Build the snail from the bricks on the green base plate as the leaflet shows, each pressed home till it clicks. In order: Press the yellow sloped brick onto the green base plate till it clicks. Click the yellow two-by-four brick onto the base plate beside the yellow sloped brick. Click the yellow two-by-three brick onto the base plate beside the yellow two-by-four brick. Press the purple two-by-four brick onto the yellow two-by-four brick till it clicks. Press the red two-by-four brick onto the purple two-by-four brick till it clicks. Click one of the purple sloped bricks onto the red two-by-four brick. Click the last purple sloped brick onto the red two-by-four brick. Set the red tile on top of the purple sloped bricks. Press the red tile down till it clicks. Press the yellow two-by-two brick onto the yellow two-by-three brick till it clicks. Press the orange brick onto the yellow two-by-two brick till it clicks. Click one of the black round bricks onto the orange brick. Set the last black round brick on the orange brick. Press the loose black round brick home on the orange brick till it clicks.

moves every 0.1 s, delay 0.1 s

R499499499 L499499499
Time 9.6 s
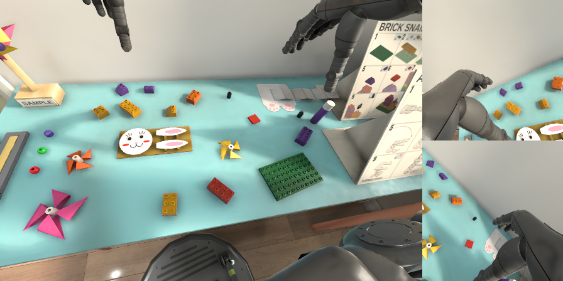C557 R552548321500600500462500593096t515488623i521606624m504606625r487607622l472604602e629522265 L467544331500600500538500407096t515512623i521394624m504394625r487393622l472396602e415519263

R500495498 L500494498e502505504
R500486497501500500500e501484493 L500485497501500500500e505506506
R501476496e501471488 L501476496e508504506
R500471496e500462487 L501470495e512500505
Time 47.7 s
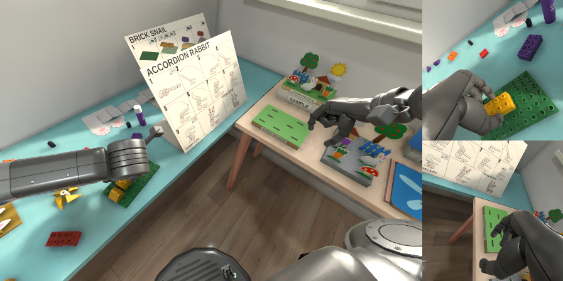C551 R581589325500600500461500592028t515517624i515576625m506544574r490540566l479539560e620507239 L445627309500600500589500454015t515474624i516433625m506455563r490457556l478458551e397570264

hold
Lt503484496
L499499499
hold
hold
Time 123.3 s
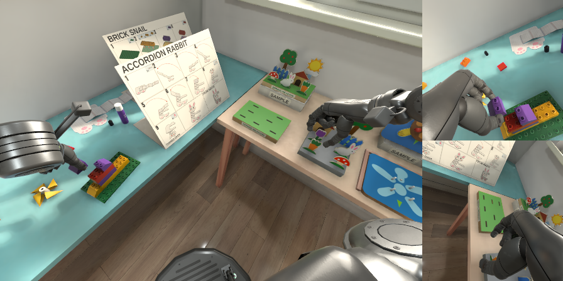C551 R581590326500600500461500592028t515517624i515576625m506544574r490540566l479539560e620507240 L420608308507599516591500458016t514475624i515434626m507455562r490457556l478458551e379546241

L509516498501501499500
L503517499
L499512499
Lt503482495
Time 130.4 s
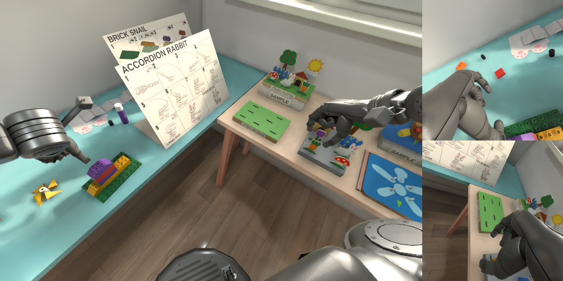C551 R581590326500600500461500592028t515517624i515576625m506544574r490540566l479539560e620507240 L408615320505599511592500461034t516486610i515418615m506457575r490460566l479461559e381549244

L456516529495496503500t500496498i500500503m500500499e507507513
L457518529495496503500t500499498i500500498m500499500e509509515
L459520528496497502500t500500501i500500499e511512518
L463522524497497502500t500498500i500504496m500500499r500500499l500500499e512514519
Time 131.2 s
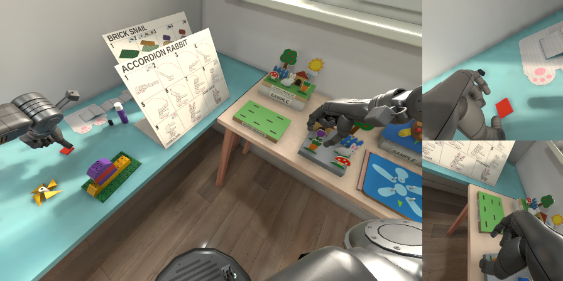C551 R581590325500600500461500592028t515517624i515576625m506544574r490540566l479539560e620507240 L381629337500600500595500468028t516482607i516424608m506456574r490460566l479461559e387556255

hold
Lt500501500m500500501r500500501l500500501
hold
L500503500
L500510500
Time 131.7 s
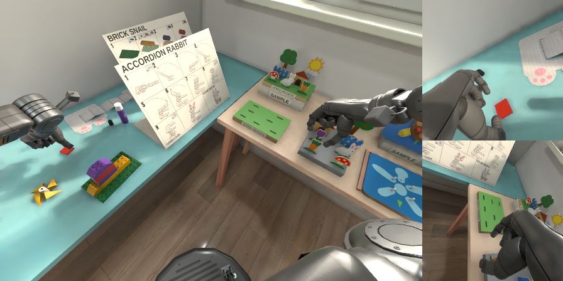C551 R581590325500600500461500592028t515517624i515576625m506544574r490540566l479539560e620507240 L381629337500600500595500468027t516482607i516424607m506456574r490460566l479461559e387557255

L500516500
L500519499
L500518499
L500516499
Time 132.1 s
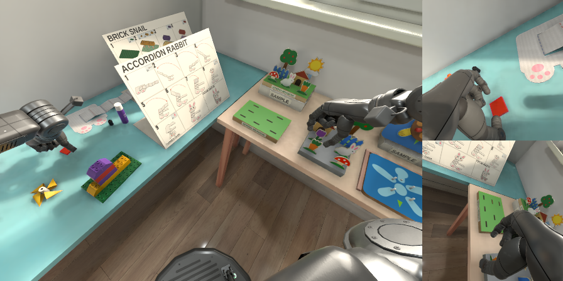C551 R581590325500600500461500592028t515517624i515576625m506544574r490540566l479539560e620507240 L381635338500600500595500468027t516482607i516424607m506456574r490460566l479461560e388560256

L499511499500500500500
hold
L500502499i500500501
Lt500501500
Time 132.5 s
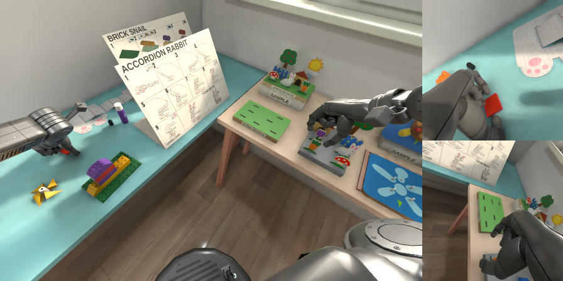C551 R581590325500600500461500592028t515517624i515576625m506544574r490540566l479539560e620507240 L381639338500600500595500468027t516482606i516424607m506456574r490460566l479461560e389563257

hold
Lt500497500i500502501
Lt500496500i500504501
hold
Lt501497500i501505501
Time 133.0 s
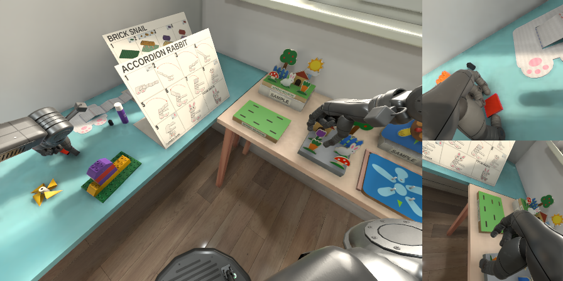C551 R581590325500600500461500592028t515517624i515576625m506544574r490540566l479539560e620507240 L381639338500600500595500468023t516479606i516426607m506456574r490460566l479461560e389563257

Li501504501
Li501504500
Lt500498500i500504500
Lt500497500i500504500
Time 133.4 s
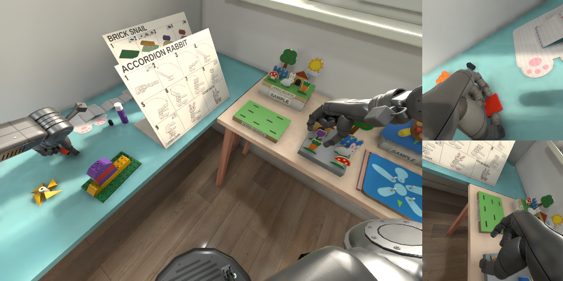C551 R581590325500600500461500592028t515517624i515576625m506544574r490540566l479539560e620507240 L381639338500600500595500468019t517477606i518431607m506456574r490460566l479461560e389563257

Lt500496501i500504501
Lt500499500i500501500r500500499
Lt501496499i501504499m500500498r500500497l500500498
Lt501492497i501507497m500500497l501500497
L500500499i501508497m500500497r500500497
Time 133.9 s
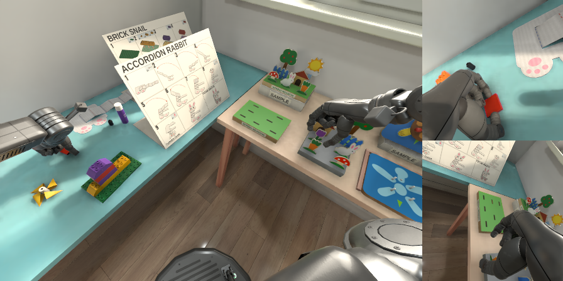C551 R581590325500600500461500592028t515517624i515576625m506544574r490540566l479539560e620507240 L381639338500600500595500468016t517475606i518433607m506456573r490460565l479461559e389563257

L500492499t501491497i501510497m500500497r500500497l501499497
L502482498m500500497r500500497e498486499
L512472492500502500500m500500497r500500497l500500498
L524467485501503500500m500500497r500500497l500500498
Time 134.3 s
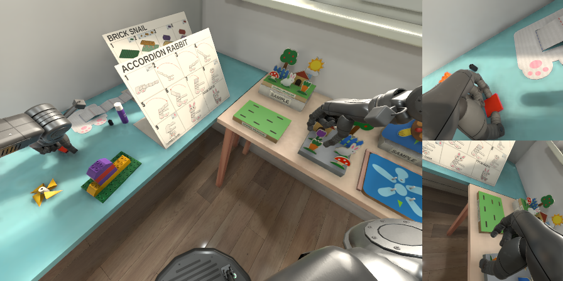C551 R581590325500600500461500592028t515517624i515576625m506544574r490540566l479539560e621507240 L382635337500600500595500468016t517475607i517433608m506456569r490460561l479460555e389561256

L534468478501504499500
L540471476501505499500m500500497r500499497l500499498
L544475474501505498500
L545476474501505498500m500500497l500499498e496485492
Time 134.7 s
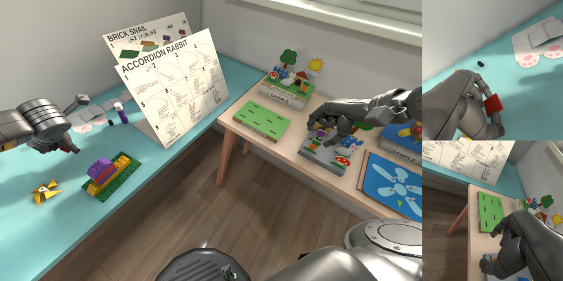C551 R581590325500600500461500592028t515517624i515576625m506544574r490540566l479539560e620507240 L396623329501600502592500462016t517475607i517433608m506456566r490460558l479460553e385553251

L545478473501506498500e498486495
L544479473501506499500m500499498r500499499l500499499e500488498
L541484475501505499500e501491500
L537487478501504498500e503493503
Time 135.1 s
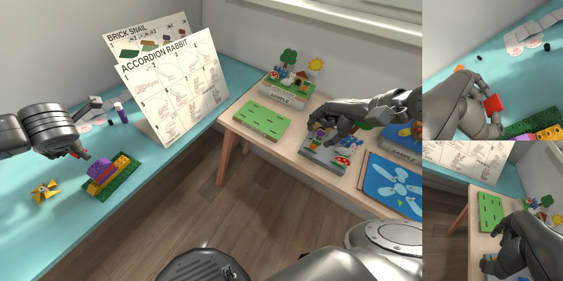C551 R581590325500600500461500592028t515517624i515576625m506544574r490540566l479539560e620507240 L414615319502600504589500455016t517475607i517433608m506456563r490459557l478458551e383548249

L532492482500504498500t500491496r499498499e503495504
L525498485500504499500e503500505
L516505490e503502505
L508513494500501499500
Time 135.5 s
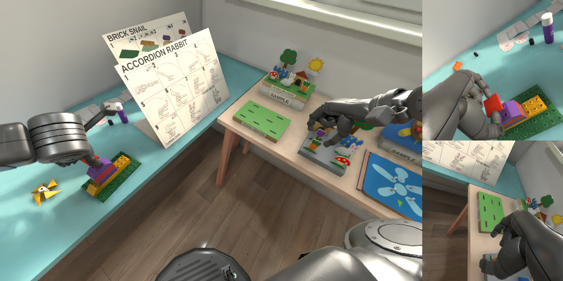C551 R581590325500600500461500592028t515517624i515576625m506544574r490540566l479539560e620507240 L426612312504600505587499450016t517475607i517433608m506455563r490457556l478458551e384546250

L503510498
hold
hold
hold
L499501500500501502500
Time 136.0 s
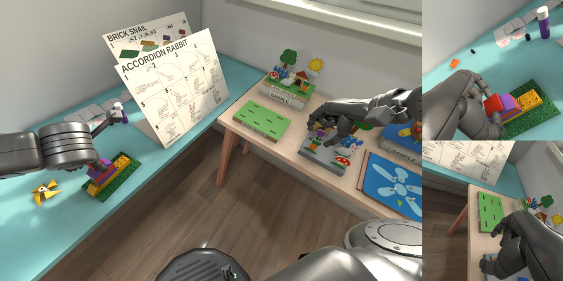C551 R581590325500600500461500592028t515517624i515576625m506544574r490540566l479539560e620507240 L427616311505600505587498450016t517475607i517433608m506455563r490457556l478458551e385548251

L499502500499502504500
L500503500
L500503500
L499503500
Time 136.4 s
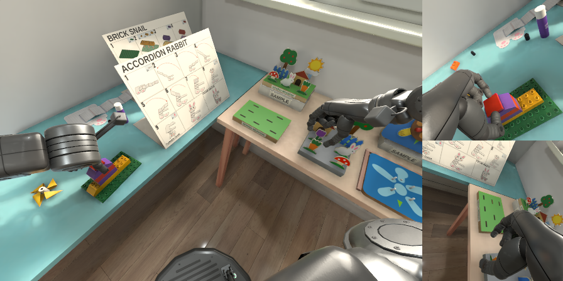C551 R581590325500600500461500592028t515517624i515576625m506544574r490540566l479539560e620507240 L427617312501600504586501448016t517475607i517433608m506455563r490457556l478458551e386548253

L499503499
L499504499
L499506499
hold
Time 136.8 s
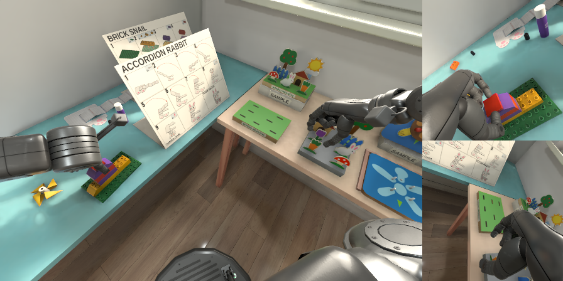C551 R581590326500600500461500592028t515517624i515576625m506544574r490540566l479539560e620508240 L427618312501600504586501448016t517475606i517433608m506455563r490457556l478458551e386548253

hold
Lt499492498
hold
hold
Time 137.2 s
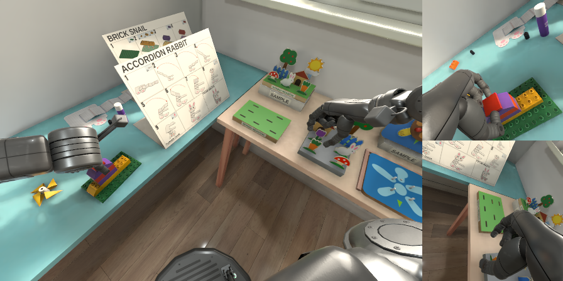C551 R581590325500600500461500592028t515517624i515576625m506544574r490540566l479539560e620508240 L427618312501600504586501448015t517474606i517433607m506455563r490457556l478458551e386549253

L499497499
L499493499
L498494499
hold
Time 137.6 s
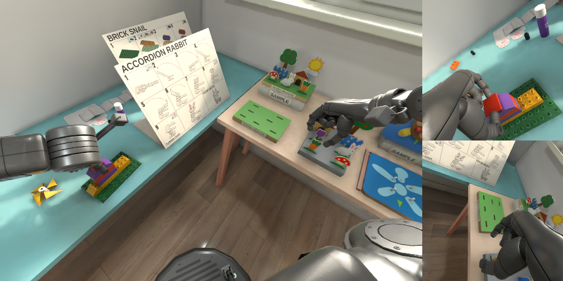C551 R581590325500600500461500592028t515517624i515576625m506544574r490540566l479539560e620507240 L427617311501600504586501448015t516474606i517433608m506455563r490457556l478458551e386548253

L499501499
hold
L499503499
L499503500
